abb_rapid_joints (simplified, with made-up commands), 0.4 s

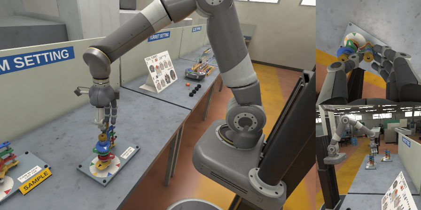R joints -13 24 16 104 -25 62 71, 532 233 1037, 0 0 -100, 57 -82 0, 28, tips 0 -26 176, 30 22 177, 0 25 178, -30 21 177. Torso joints 796. Base. Camera 37 608 1482, 47 -73 -50, -81 -58 9
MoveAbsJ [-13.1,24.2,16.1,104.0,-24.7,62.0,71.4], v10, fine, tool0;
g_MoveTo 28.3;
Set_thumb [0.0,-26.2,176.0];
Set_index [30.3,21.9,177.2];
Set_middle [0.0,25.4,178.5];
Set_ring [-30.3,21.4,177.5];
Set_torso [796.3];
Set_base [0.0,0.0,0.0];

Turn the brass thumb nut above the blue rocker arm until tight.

MoveAbsJ [-21.3,23.5,5.8,104.1,-19.2,61.5,115.8], v150, fine, tool0;
g_MoveTo 13.1;
Set_thumb [0.0,-22.4,175.0];
Set_index [30.3,22.0,177.2];
Set_middle [0.0,21.6,177.4];
Set_ring [-30.3,21.5,177.4];
